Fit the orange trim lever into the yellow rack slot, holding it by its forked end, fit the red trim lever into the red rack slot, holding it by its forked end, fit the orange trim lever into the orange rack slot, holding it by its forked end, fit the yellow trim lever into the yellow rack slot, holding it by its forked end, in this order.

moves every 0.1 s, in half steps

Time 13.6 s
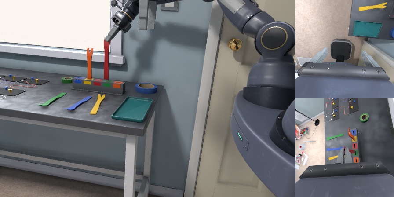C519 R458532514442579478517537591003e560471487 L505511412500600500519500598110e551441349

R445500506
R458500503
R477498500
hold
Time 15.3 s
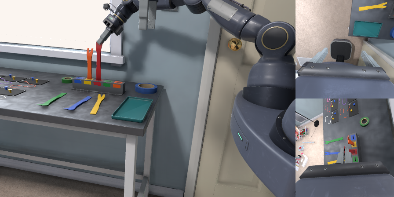C519 R450535516442579478517537591003e551483486 L505511412500600500519500598110e551441349

R502530499
R502540499
R503536497
R503526497
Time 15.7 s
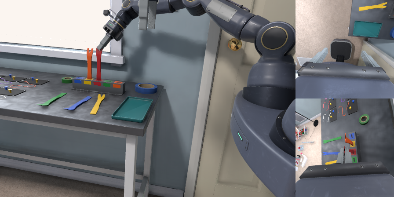C519 R450543516442579478517537591003e551485488 L505511412500600500519500598110e551441349

R502516496503500500535
hold
hold
hold
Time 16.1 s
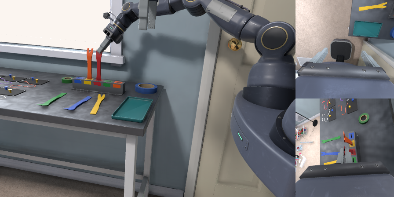C519 R450545516442579479517536592010e551485488 L505511412500600500519500598110e551441349

hold
hold
hold
hold
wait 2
